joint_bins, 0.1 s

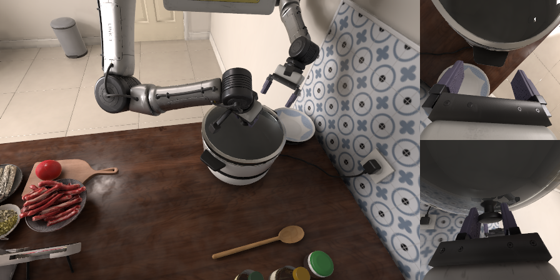R joints 32 10 -72 111 58 -91 129, 251 99 234, -35 33 -88, -69 -72 0, 41. L joints -63 7 11 143 41 -58 125, 110 232 199, 41 -39 -82, -69 -73 0, 94. Torso joints 511. Base. Camera 721 -39 705, -62 4 -78, 1 100 4

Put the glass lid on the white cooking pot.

127 128 128 127 127 129 127 86 128 128 128 128 128 128 128 255 128 128 128 128
